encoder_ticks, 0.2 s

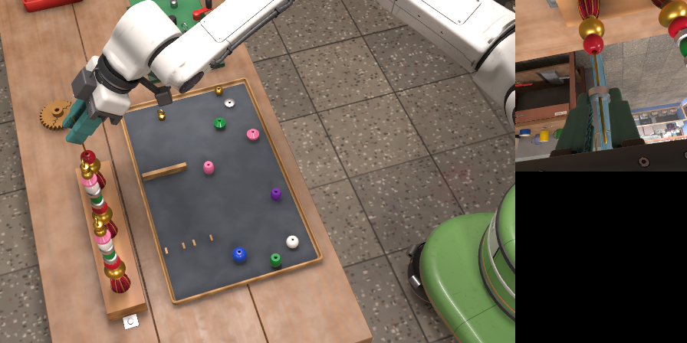R joints 76 101 -102 92 79 -43 34, 935 -390 193, 63 -11 -77, 17 99 0, 21. Torso joints 388. Base. Camera 996 369 1095, -26 -50 -83, -89 46 0
2916,3197,891,3092,2952,1562,2433,21,388,0,0,2048

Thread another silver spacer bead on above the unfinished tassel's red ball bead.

2914,3165,865,3093,2901,1584,2457,19,387,0,0,2048
